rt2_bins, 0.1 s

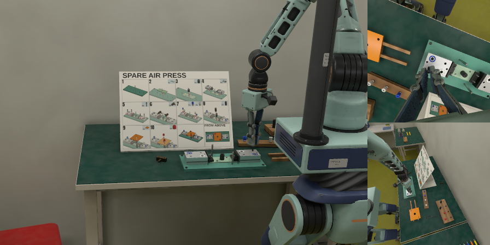R 326 152 79, 2 -1 -100, -59 81 -2, 8. Base. Camera -1107 630 649, 93 -15 -33, -15 -99 3

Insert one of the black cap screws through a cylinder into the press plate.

0 128 128 126 128 128 128 255 128 128 128
